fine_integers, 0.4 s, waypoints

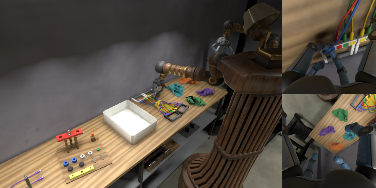R 569 -153 527, 0 0 -100, 88 47 0, 163, tips 0 -148 155, 79 1 179, 0 35 132, -80 0 179. L 782 384 41, 7 27 -96, -88 47 7, 163, tips 0 149 155, 15 1 177, 0 -34 132, -13 0 177. Base. Camera -899 1087 1170, 80 -25 -54, -27 -96 5
56860,-15317,52661,16170,26892,41,16290,0,-14799,15482,7942,57,17944,19,3451,13192,-8008,-6,17902,78230,38395,4064,-14964,25178,2895,16317,0,14853,15472,1512,101,17693,7,-3424,13225,-1341,37,17693,0,0,0

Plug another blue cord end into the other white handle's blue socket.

56953,-15286,52633,16169,26892,20,16269,0,-14803,15477,8014,139,17933,24,3471,13213,-7974,-13,17902,78113,38412,3393,-14940,25136,2953,16317,0,14840,15485,686,-1,17268,6,-3370,13272,-236,13,17062,7,-1,-2
